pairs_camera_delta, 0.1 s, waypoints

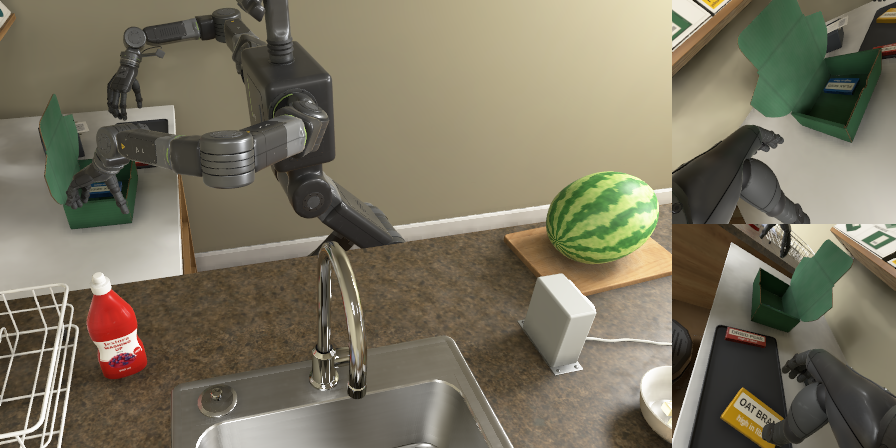R -663 -369 1830, -2 81 59, -31 55 -77, 76, tips 15 1 124, 21 93 126, 4 92 125, -13 93 122, -28 93 108. L -550 -46 1335, -2 81 59, 95 20 -25, 96, tips 15 12 123, 21 -105 124, 4 -107 126, -12 -107 121, -28 -104 103. Base. Camera 1740, 2 -81 -59

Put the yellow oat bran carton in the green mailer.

R: position x=+5 y=-11 z=+18 rotation rx=-0.2 ry=+3.2 rz=+2.3 grip=+1 thumb thumb_x=+0 thumb_y=+0 thumb_z=+0 index index_x=+0 index_y=+0 index_z=+0 middle middle_x=+0 middle_y=+0 middle_z=+0 ring ring_x=+0 ring_y=+0 ring_z=+0 little little_x=+0 little_y=+1 little_z=+0 | L: position x=+0 y=+1 z=+0 rotation rx=+0.0 ry=-0.8 rz=+0.4 thumb thumb_x=+0 thumb_y=+0 thumb_z=+1 index index_x=+0 index_y=+0 index_z=+0 middle middle_x=+0 middle_y=+0 middle_z=+0 little little_x=+0 little_y=+1 little_z=+1 | base forward=+0 left=+0 turn_left=+0.0
